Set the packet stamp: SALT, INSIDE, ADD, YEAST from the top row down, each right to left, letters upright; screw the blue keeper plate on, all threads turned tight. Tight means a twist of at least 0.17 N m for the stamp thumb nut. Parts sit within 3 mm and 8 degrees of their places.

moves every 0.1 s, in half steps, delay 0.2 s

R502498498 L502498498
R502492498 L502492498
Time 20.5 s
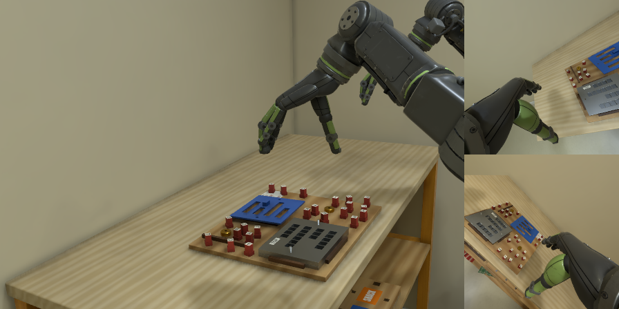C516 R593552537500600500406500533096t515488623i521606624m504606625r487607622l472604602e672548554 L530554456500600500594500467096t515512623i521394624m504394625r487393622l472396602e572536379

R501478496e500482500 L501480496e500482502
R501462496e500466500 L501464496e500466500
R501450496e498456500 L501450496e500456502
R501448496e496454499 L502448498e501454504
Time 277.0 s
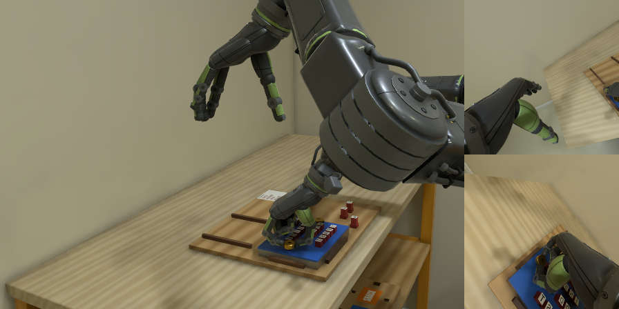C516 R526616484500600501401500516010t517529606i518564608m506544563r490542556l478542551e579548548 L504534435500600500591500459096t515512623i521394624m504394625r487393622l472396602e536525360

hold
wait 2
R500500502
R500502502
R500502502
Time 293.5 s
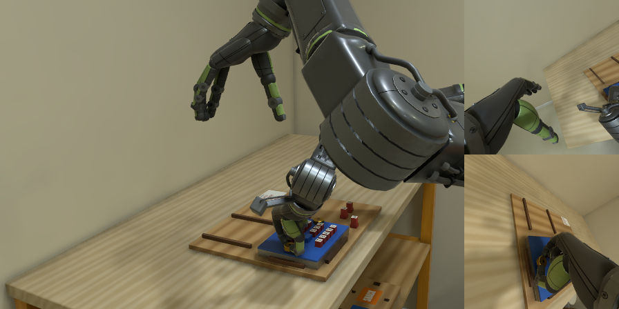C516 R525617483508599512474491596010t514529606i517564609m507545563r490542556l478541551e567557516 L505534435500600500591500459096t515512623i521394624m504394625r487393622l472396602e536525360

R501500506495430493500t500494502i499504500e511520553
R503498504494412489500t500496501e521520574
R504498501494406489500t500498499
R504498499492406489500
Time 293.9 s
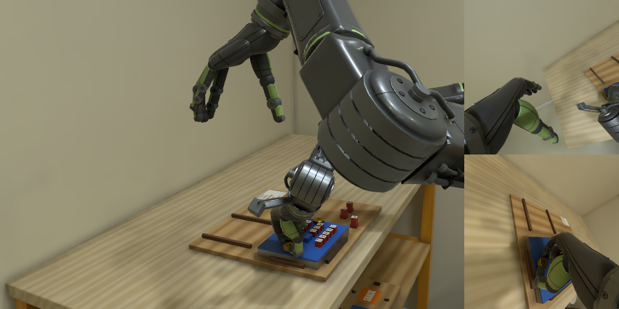C516 R525617484508599513460492591014t514526607i517567608m507544564r490541557l478540552e567557520 L504534435500600500591500459096t515512623i521394624m504394625r487393622l472396602e536525360

R502498500492408489500
R502498502492408489500
R502498502492406489500t502499500i501493499m499500511r500499509l501499508
R502498502492408489500
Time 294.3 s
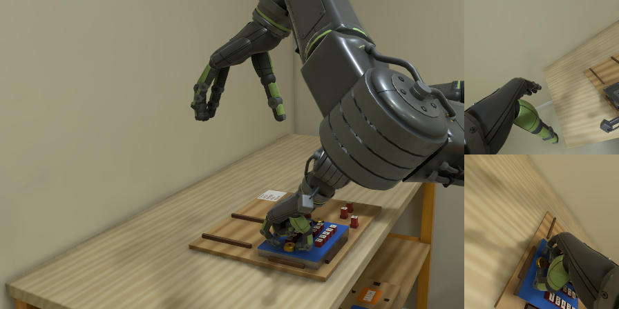C516 R525617484508599513406503534017t514524606i517568609m507544564r490541557l478540552e575554540 L505534435500600500591500459096t515512623i521394624m504394625r487393622l472396602e536525360

R502498500492414491500
R500496500495440495500t501504499i500498498m500500502l500500502
R500496500498478498500t501509498i501494496m500500498r500501498l500500498
R502498500500530502500t502513496i502490494m500500497r500500497l501500497
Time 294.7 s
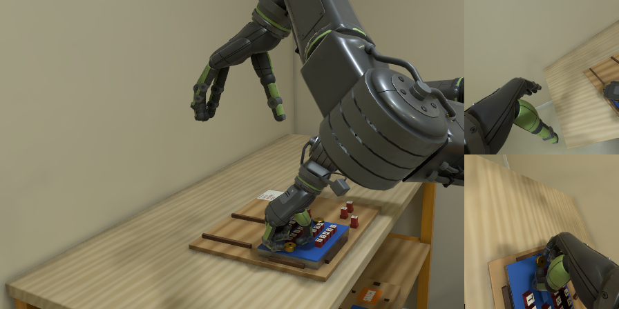C516 R525617484506599513405510470015t516523606i518562608m506543574r490540565l479539560e582552551 L505534436500600500591500459096t515512623i521394624m504394625r487393622l472396602e536525360

R502500500503572508500t501510497i501492496m500500497e473508462
R502500500506592511500m500500497r500500497l501501497
R500500498508596513500t502509497i502491496m500500497r500500497
R498502498508596513500i502490495m500500497l500500498
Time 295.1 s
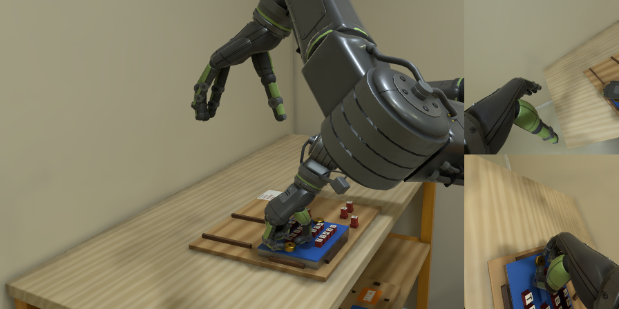C516 R525617484507599513401509489011t516527606i518562607m506543571r490540563l479539557e580553548 L505534436500600500591500459096t515512623i521394624m504394625r487393622l472396602e536525360

R498502498506596513500t503509496i503489493m500500497r500500497l500500498e463524417
R496502499506598513500
R496502499508596513500t504509496i502487492m500500497r500501497l500501498
R494502499508596513500t504509496i501488493m500500497l500501498e475496415
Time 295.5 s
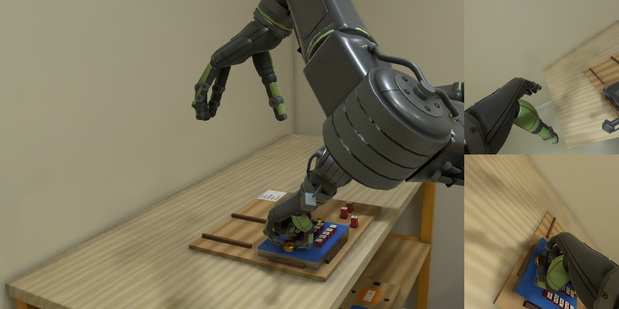C516 R526617484508599512423498564010t514529606i519563608m506543567r490540559l479540554e570559529 L505534435500600500591500459096t515512623i521394624m504394625r487393622l472396602e536525360

R494502501508590511500t504507498i501491495m500500498e476458421
R494500503508564509500t501502499i501496498m500500501r500500501l500500501e484464440
Rt500498501i501500500m500500502r500499501
R497502505500474498500t500495501i501502499e503506516
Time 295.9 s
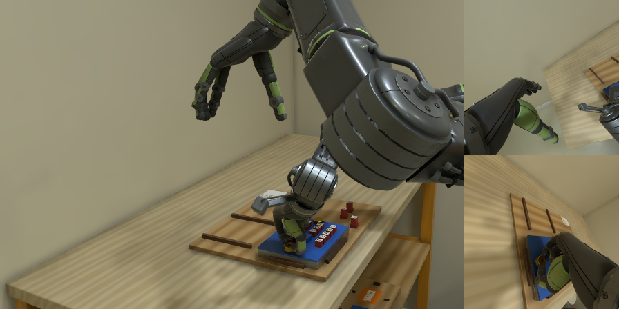C516 R526617483508599512474491596009t513530605i518564609m506543564r491541557l478541552e567557517 L505534435500600500591500459096t515512623i521394624m504394625r487393622l472396602e536525360

R499502504495428493500t501495500i501503499e514522556
R503500504492410489500i500503500l500499500e521522575
R505496503494408489500t500498499
R504496501494406491500
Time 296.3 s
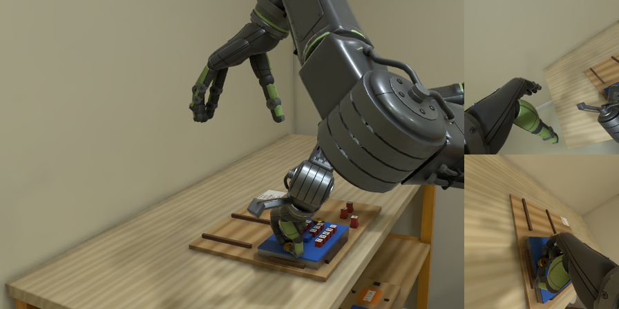C516 R524617483508599513460492591014t513526606i519566608m506543566r491540558l478541553e567557520 L504534435500600500591500459096t515512623i521394624m504394625r487393622l472396602e536525360

R502496500492406489500e532488580
R502498500492408489500t499500500
R502500502492406489500t504504501i499494499m500500508r499500508l501499506
R502498502494406489500t505509501e537480563
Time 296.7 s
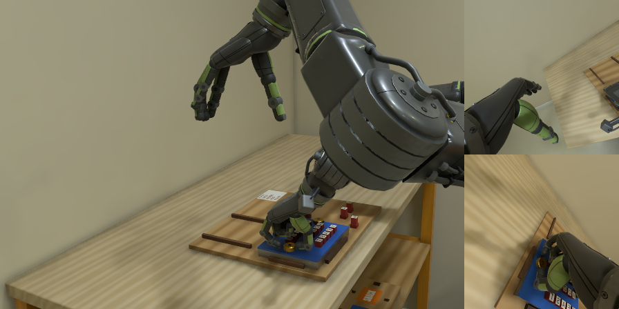C516 R525617484507599513410501543016t513524605i519567609m506543566r491540558l478540553e573556537 L505534435500600500591500459096t515512623i521394624m504394625r487393622l472396602e536525360

R502498502494412489500t504504501i499494499
R500498500495442493500t501501499i500499498r500501502
Rt500504497i501495496m500500498r500501498l500501498
R500500502501530504500t500508496i502492495m500500497r500500497l501500497
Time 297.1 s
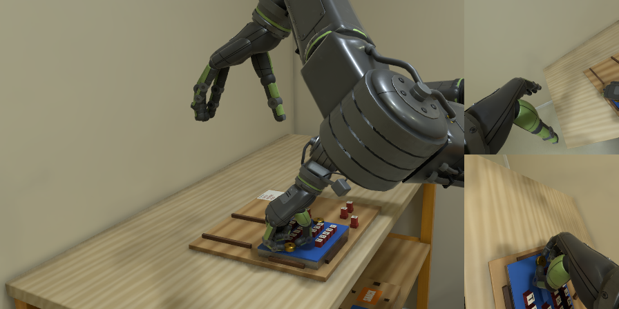C516 R525617484507599514405511469011t518527607i518563608m506543574r490540566l479539559e582552551 L505534435500600500591500459096t515512623i521394624m504394625r487393622l472396602e536525360

R500498502504572510500t500504498i501496498m500500497r500500497l501500497e476508466
R500500500506592511500t499504498i501494498m500500497r500500497l501501497
R498500500506596511500t500505497i501493497m500500497r500500497l501501497e460516432
R498500500506596513500t500507497i501492496m500500497
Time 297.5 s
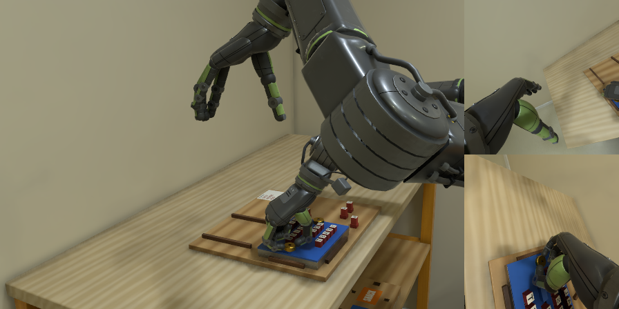C516 R525617484507599513401508490010t517528606i518563607m506543571r490540563l479539557e580553548 L505534435500600500591500459096t515512623i521394624m504394625r487393622l472396602e536525360

R498500502508598513500t501508496i501490495m500500497r500501497l500500498
R496500503508596511500t502508496i502489494m500500497l500500498e469528416
R496500503508596511500m500500497r500501497
R498500502508598513500m500500497l500501498e475492417
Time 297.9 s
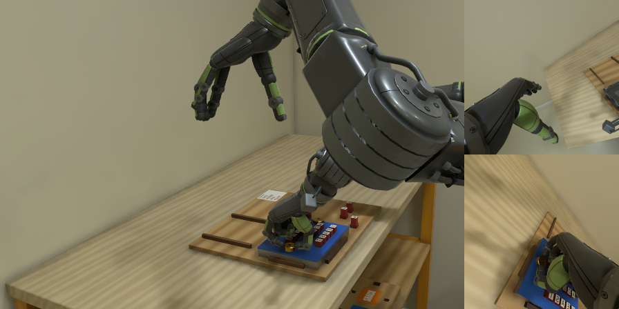C516 R526617484507599512418499557010t515528606i518563608m506543568r490540560l479540554e572558533 L505534435500600500591500459096t515512623i521394624m504394625r487393622l472396602e536525360

R498500502508592513500m500501498r500501498e474456417
R496498503508558509500
hold
Ri502488492m500501499r499501499l500501500
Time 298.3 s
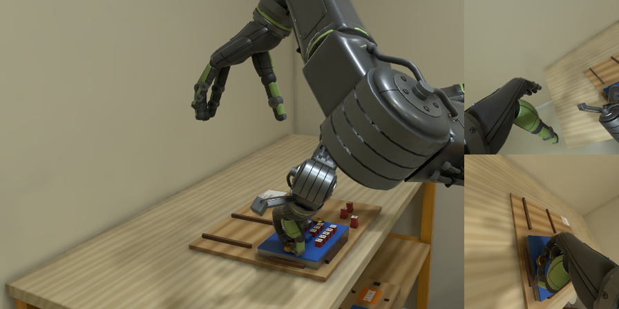C516 R526617483508599512479490597009t514529605i518564609m506544564r490542557l478541551e566556515 L505534435500600500591500459096t515512623i521394624m504394625r487393622l472396602e536525360

hold
R497498505500504502500t503505499i501491494r500501499e496492490
R499498504502508502500t501502499i500497498r501500500e498492490
Rt500499500i500501500m500499501l500499500
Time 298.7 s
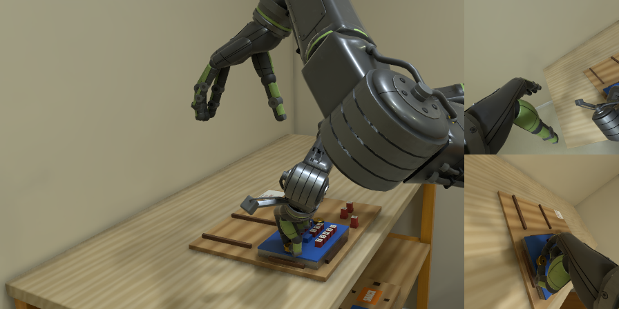C516 R526617483508599512482489598010t514530605i518564609m506545563r490542556l478542551e566556514 L505534435500600500591500459096t515512623i521394624m504394625r487393622l472396602e536525360

R501502504499470496500t499496501i500503500e506508523
R501502504495430493500t500495500i500504500e511516553
R503498504492410489500e519516572
R505496503494406489500
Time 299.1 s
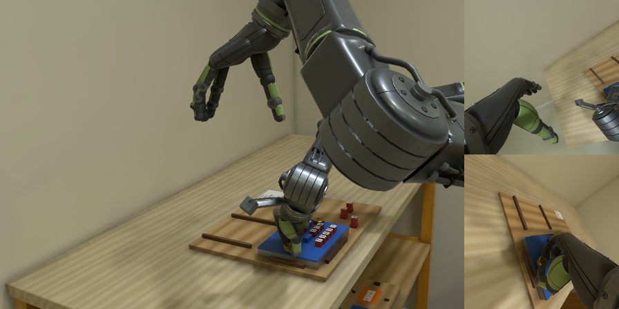C516 R525617483508599513468491594013t513527606i518566609m506544564r491542556l478541551e567557520 L504534435500600500591500459096t515512623i521394624m504394625r487393622l472396602e536525360

R504496501494408491500
R502498500492406489500e531492576
R502498500492406489500
R502500500492408489500t504504500i500494499m500500511r499498510l501498508
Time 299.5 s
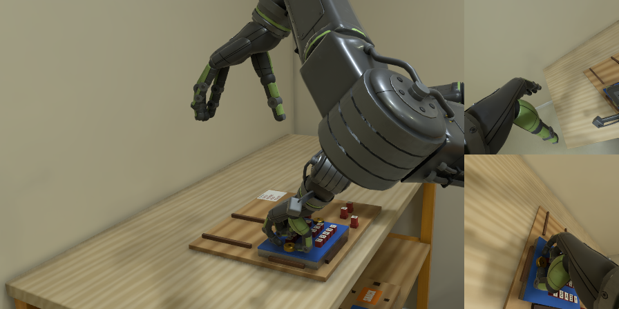C516 R525617484507599513414499550017t514524606i518568608m506544564r491542556l478541551e573555537 L505534436500600500591500459096t515512623i521394624m504394625r487393622l472396602e536525360

R502498502492408489500e537482561
R502498502492412489500t503502501m500500509l501499507
R500498502495440493500t501500500i500500499
R500498500t500504499i501496498m500500498r500500499l500500499
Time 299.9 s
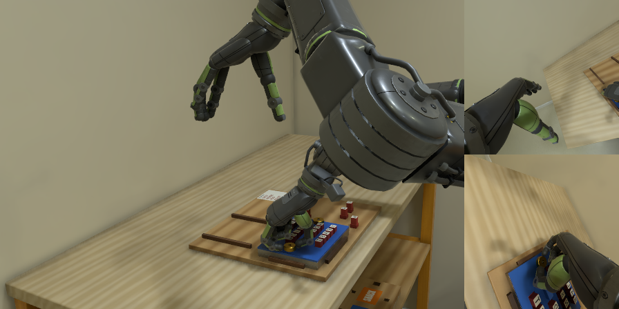C516 R525617483507599513401508491013t516526606i518564608m506543572r490540563l479539557e579553548 L505534435500600500591500459096t515512623i521394624m504394625r487393622l472396602e536525360

R502498500501530504500t500509496i501491495m500500497r500500497l500500497
R502498500506574509500t501511496i502489495m500500497l501500497e473506464
R502500500506590511500m500500497r500500497l501501497
R500498500506596511500t502512495i502488494m500500497r500500497
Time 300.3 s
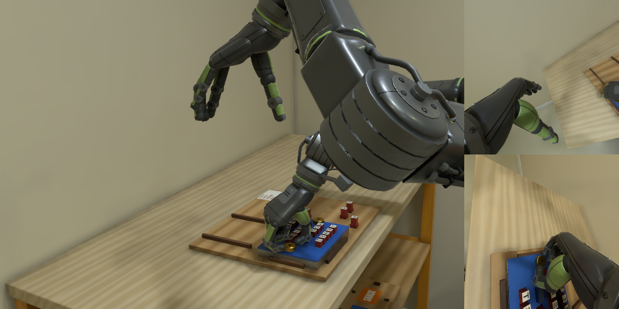C516 R525617484507599513404510474011t517528606i518563607m506544572r490540565l479539558e581553550 L505534435500600500591500459096t515512623i521394624m504394625r487393622l472396602e536525360

R500498500506596511500m500500497l500500498e460522422
R498500500508596513500m500500497r500500497l500500498
R498500500508596513500
R498500500508598513500i503487493m500500497r500501497l500501498e475528415
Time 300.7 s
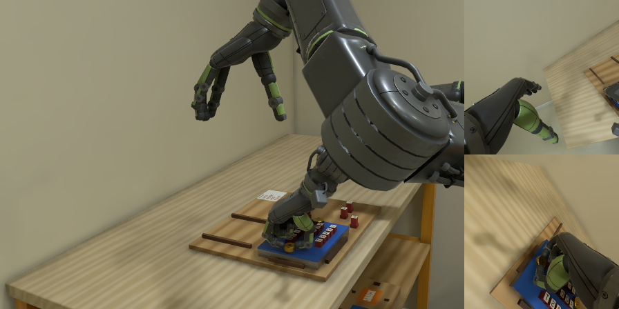C516 R526617484508599512413501549010t516529606i518563608m506544568r490540561l479540555e572558533 L505534435500600500591500459096t515512623i521394624m504394625r487393622l472396602e536525360

R498500502508596511500e476492419
R498500502508590511500t503508497i502489494e477458423
R498498502508562509500t502503499i500496498m500500501r500499501e484464442
Rt501498501i499501500l500499501
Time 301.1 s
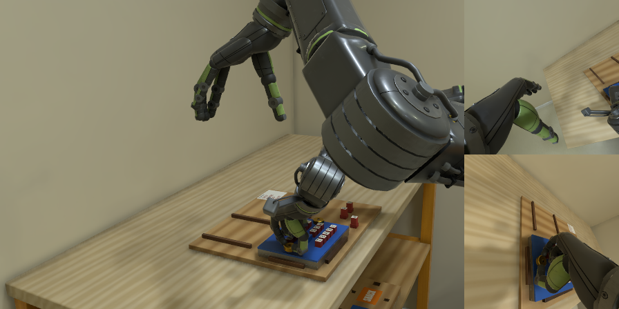C516 R526617483508599512466492594009t514530606i519564609m506544565r490541558l478541552e567557517 L505534435500600500591500459096t515512623i521394624m504394625r487393622l472396602e536525360

R499500504500474498500t501496500i499503499e503506516
R501500504495430493500t500495501i499504500m500500501e514522556
R503500504492410489500t500497500e518520570
R502498502494406489500
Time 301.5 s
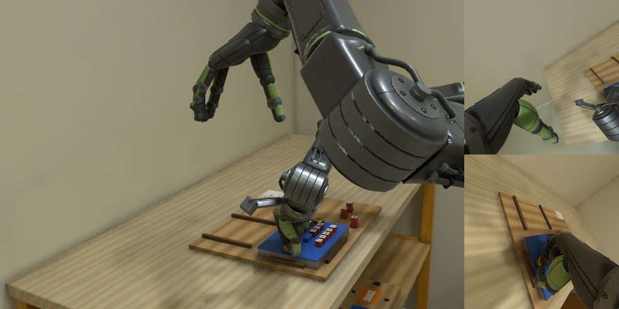C516 R525617483508599513475490596011t515528606i518565609m506544566r490540559l478540553e566556516 L504534435500600500591500459096t515512623i521394624m504394625r487393622l472396602e536525360

R504498501494408489500
R504496499492408489500t500500499e532488578
R502498500492408489500
R502500502492406489500t503504500i501494499m500500507r500500507l501499506
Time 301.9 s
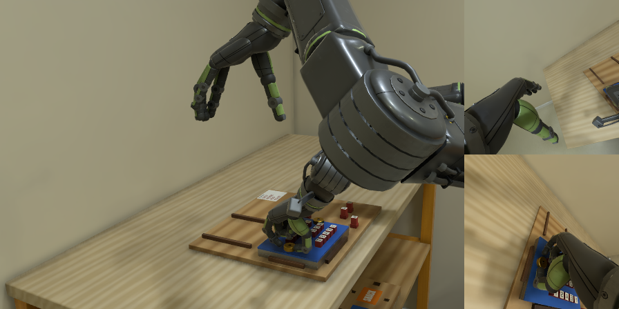C516 R525617484508599513418499558016t515525606i517568609m506544567r490540559l478540553e571556532 L505534436500600500591500459096t515512623i521394624m504394625r487393622l472396602e536525360

R502498502492406489500
R500498502492414489500t502501501i501494499e533484549
R500496502495442493500i500499499
R500498500t500504498i501495497m500500499r500501498l500501499
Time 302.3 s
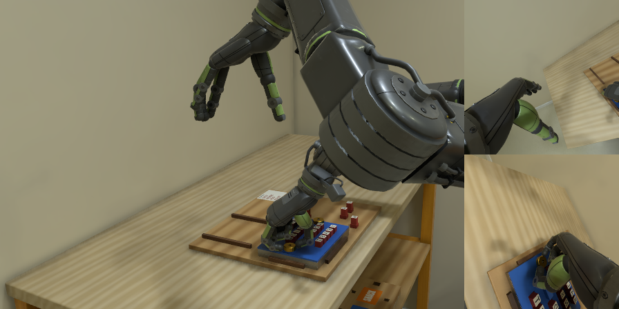C516 R525617483507599513401508490012t517527606i518564608m506543572r490540564l479538558e580554548 L505534436500600500591500459096t515512623i521394624m504394625r487393622l472396602e536525360

R502500500501530504500t501510496i502491495m500500497r500500497l501500497
R502498500504572510500t501512495i502490494
R502498500506592511500t501512495i502488494m500500497r500500497l501501497e462512442
R500498498506596511500t502512495m500500497r500500497l501500497
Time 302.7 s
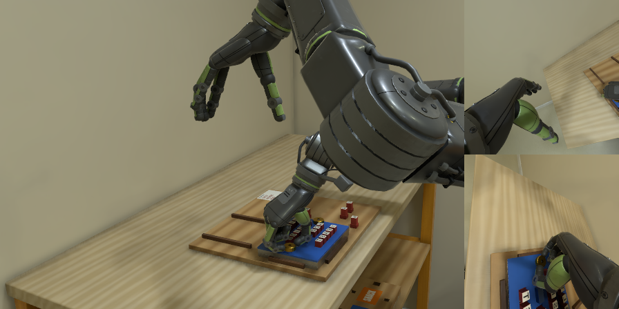C516 R525617484507599513404510474010t517528606i518563607m506543572r490540564l479539558e581553550 L505534435500600500591500459096t515512623i521394624m504394625r487393622l472396602e536525360

R500498498508596513500i502487494m500500497
R498498500508596513500m500500497r500500497l500500498e466526421
R498498500508598513500
R498500500508598513500i503486492m500500497r500501497l500501498e475526415
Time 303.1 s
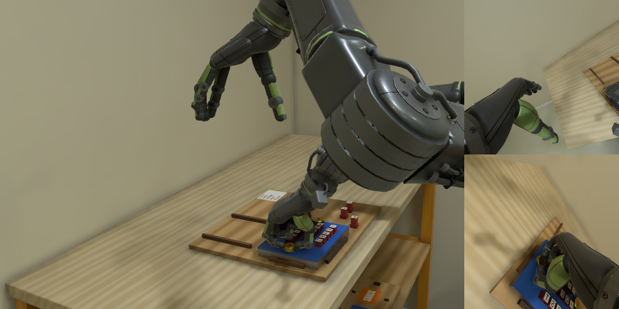C516 R526617484508599513409502541010t516529606i518563608m506544569r490540561l480539554e574557537 L505534435500600500591500459096t515512623i521394624m504394625r487393622l472396602e536525360

R498500500508596513500e476492419
R498500502508590513500t503508497i502489494e477460423
R498498502506562509500t501503499i500496498m500500501r500500501l500500501e484466444
Rt501498501i499501500m500500502
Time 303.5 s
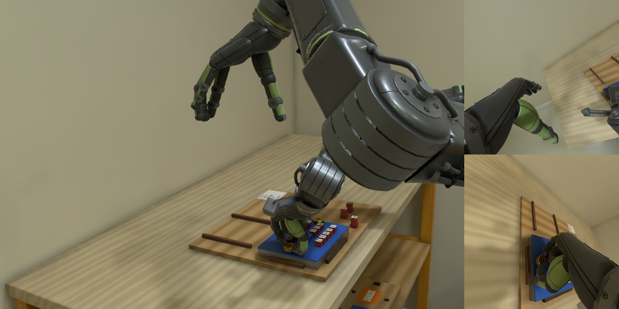C516 R526617483508599512467491594009t515529606i518564609m506544565r490541558l479540552e567557516 L505534435500600500591500459096t515512623i521394624m504394625r487393622l472396602e536525360

R499502504499474496500t501496500i499503500r500499501e505508519
R501502504496430490500t501494501i500504499e513520555
R503498504494410491500i500503500e518516570
R504496501492408491500t500498500i500502500
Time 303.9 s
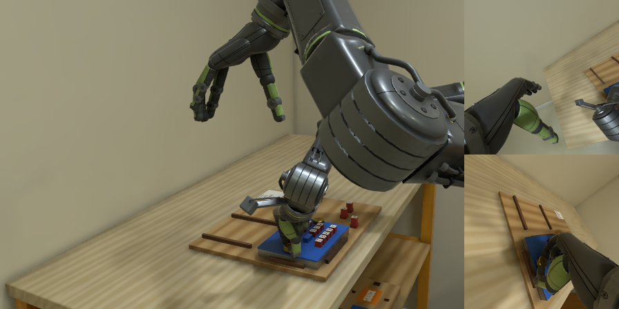C516 R525617483508599512475490596011t515528606i517565609m506544567r491540559l479540553e566556516 L504534435500600500591500459096t515512623i521394624m504394625r487393622l472396602e536525360

R504496499492408489500
R502498500494408489500t501502499i500502499m500500502r500500502l500500502e532490578
R502498500494408489500i500501499m500500505
R502500502492408489500t503505500i501494499m500500507r499500507l500499506
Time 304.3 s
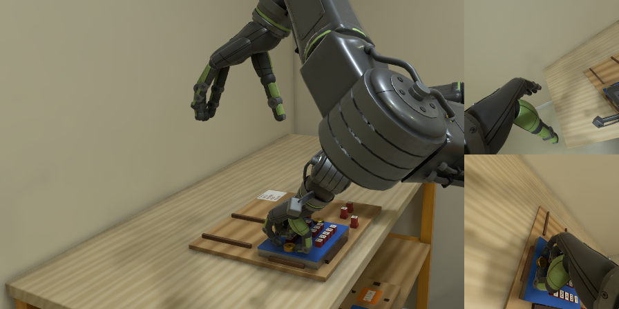C516 R525617484507599513418499558017t515524607i517568609m506544567r491540559l479540553e571556532 L505534436500600500591500459096t515512623i521394624m504394625r487393622l472396602e536525360

R502498502492408489500i500494499
R502498502492414489500t501499500e533484549
R498498502495446493500t499499500i500500499r500501501
R498498502t499502499i500497499m500500499r500501499l500500499
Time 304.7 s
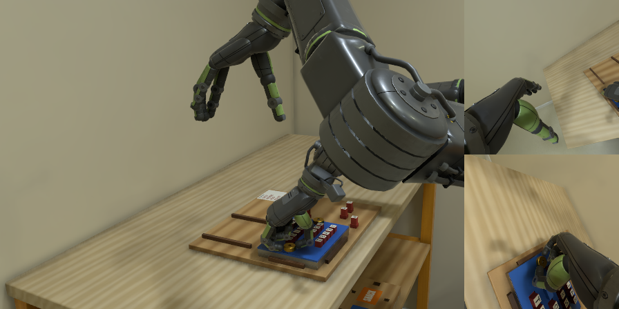C516 R526617483507599513402509483012t518527606i518564608m506543574r490540565l478539559e581553550 L505534435500600500591500459096t515512623i521394624m504394625r487393622l472396602e536525360

R502498500498498500500t500508497i501492496m500500497r500500497l501500498
R502498502t501513496i502489495r500500497l501501497
Rm500500497r500500497
R500498502500502500500t501513495i502488495m500500497r500500497l501501497
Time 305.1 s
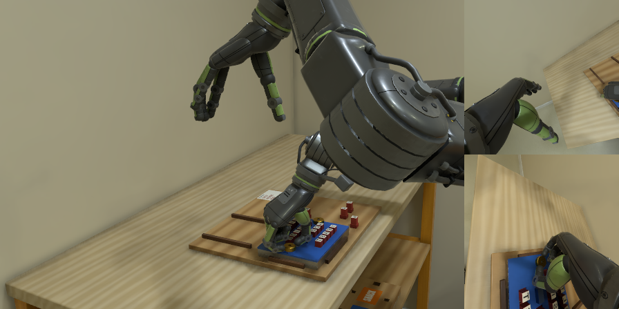C516 R525617483506599513406510467011t517527606i518563607m506543573r490540565l478539559e582552551 L505534435500600500591500459096t515512623i521394624m504394625r487393622l472396602e536525360

R502500500500506500500m500500497r500500497
R502500500502514502500m500500497l500500498
R502502502503536504500m500500497r500501497l500500498
R502502502503560506500
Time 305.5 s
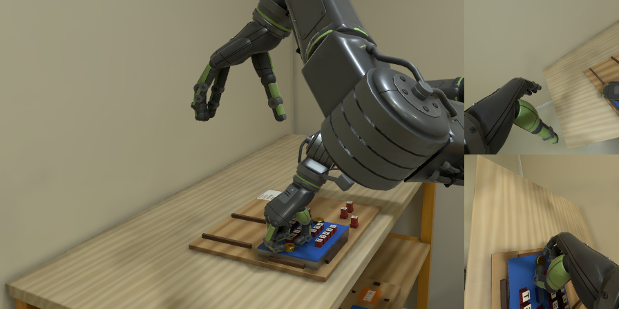C516 R525617483506599513406510468010t517528607i518563608m506543569r490540561l479540555e582552551 L505534435500600500591500459096t515512623i521394624m504394625r487393622l472396602e536525360

R502502502506578509500m500500497r500501497l500501498e467512449
R500502500508590511500
R500502500508596511500
R500500502508596513500i503487493m500501498r500501499l500501499e466524423
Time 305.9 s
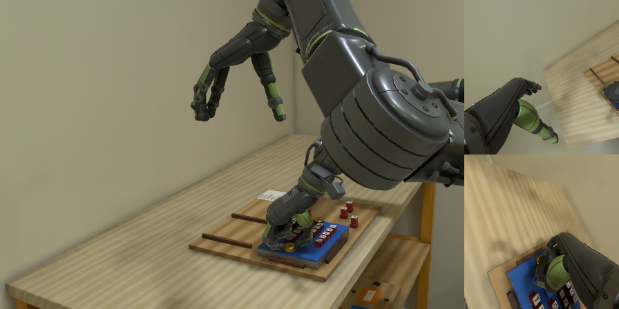C516 R526617483507599513401505516010t516528607i518563608m506544565r490541558l478540553e575555541 L505534435500600500591500459096t515512623i521394624m504394625r487393622l472396602e536525360

R500500502508596513500
R500500502508596513500e476526419
R500500502508596513500t505511495r500501499e476492419
R500500502508590511500t504508496i501490494e476460421
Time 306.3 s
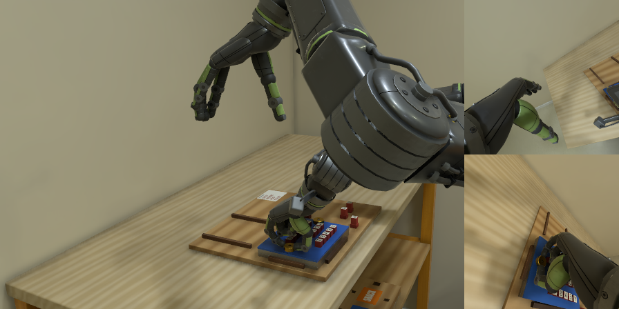C516 R526617483508599513429497571010t515529606i519563609m506544563r490542557l478542552e570560529 L505534435500600500591500459096t515512623i521394624m504394625r487393622l472396602e536525360

R500500502506562509500t502503499i500496498e484466444
Rt500498501i500501500r500499500
R499500504499474496500t500496501i500502500e505508519
R501502504496430490500t500494501i500504499e513520553
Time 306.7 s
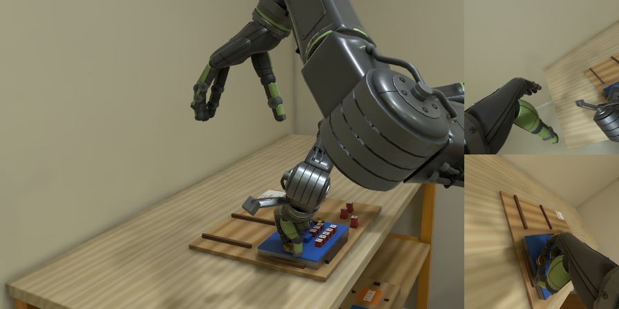C516 R526617483508599512483489598009t514530606i519564609m506544563r490543556l478542551e566555514 L505534435500600500591500459096t515512623i521394624m504394625r487393622l472396602e536525360

R502500502494410489500i500503500e520522572
R504498501492406489500t500497500
R504496499492408491500
R502496500494408491500t502502499i499501499m500499505r500499502l501498502
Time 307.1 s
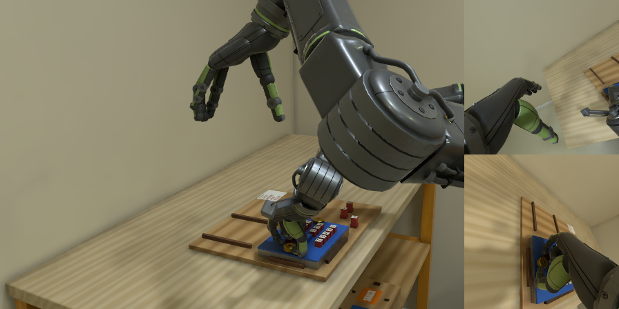C516 R525618484508599513444494582016t514525607i519568609m506544563r490542556l478542551e569558524 L504534436500600500591500459096t515512623i521394624m504394625r487393622l472396602e536525360

R502498500494406489500t502502500i498501499m500498507r500499506l501498503
R502498502492406487500t503505500i499494499m500499511r500499509l501498508
R502498502492408487500t502505500i499494499
R502498502492414489500i500495500
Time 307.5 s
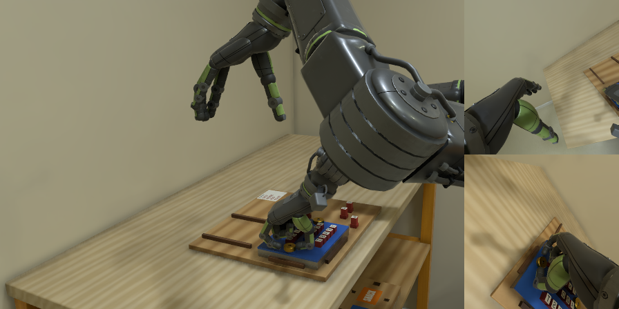C516 R525618483507599514402505517016t515525606i518569608m506543568r490540560l479540554e577553544 L505534435500600500591500459096t515512623i521394624m504394625r487393622l472396602e536525360

R500498502495442495500t500500499i500500499
Rt500503498i501495497m500501498r500500499l500500499
R500500502500530502500t500508496i502491495m500500497r500500497l500500497
R502500502503572508500t500506498i501495498m500500497e473506462
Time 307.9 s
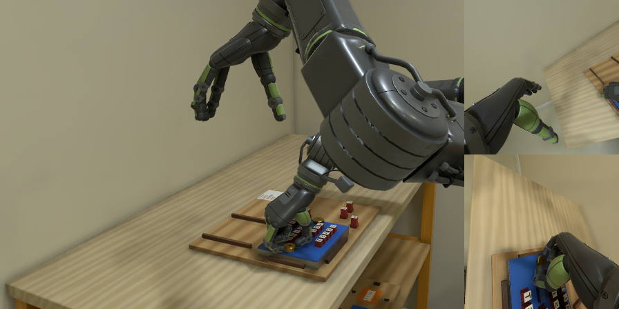C516 R525617483506599513406510467011t518528607i518564608m506543574r490540566l479539559e582552551 L505534436500600500591500459096t515512623i521394624m504394625r487393622l472396602e536525360

R502498500506592511500t500504498m500500497r500500497l501500497
R500500500508596513500t501505498i501494498m500500497r500500497l501501498
R500500500508596513500t501506497i501493496m500500497l501501498
R500498502506596513500t502507497i501491496m500500497r500500497l500500498e466524421
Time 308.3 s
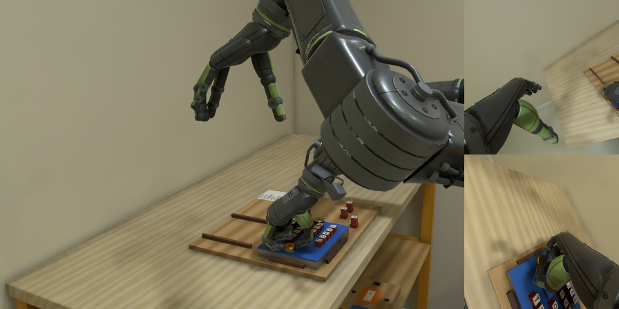C516 R526617484507599513401505516010t516529606i518564608m507543570r490540562l479539556e575555541 L505534435500600500591500459096t515512623i521394624m504394625r487393622l472396602e536525360

R500498502506596513500t503508497i502490495m500500497l500500498
R498500502508596511500t503509496i502489494m500500497r500501497l500500498e475526417
R500500502508596511500m500500497l500501498e476494419
R500500502508592511500t503507497i501491495e476462421
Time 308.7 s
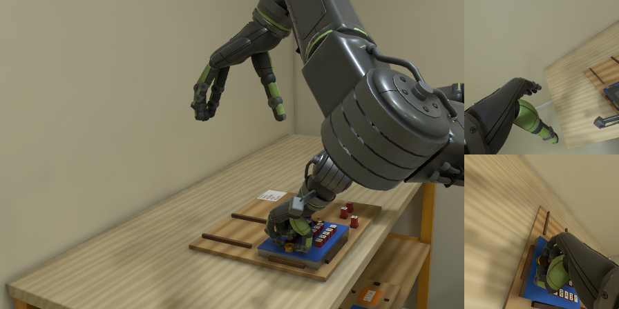C516 R526617483507599512430496571010t516529606i518564608m507544567r491540559l479540554e570560529 L505534435500600500591500459096t515512623i521394624m504394625r487393622l472396602e536525360

R500498502508562509500t501502499i500497498m500500501r500499501l500500501e484464442
Rt500498501i500501500
R501500504497474496500t500496500i500503500e503510516
R503500504494430491500t500495501i500503500e513522555
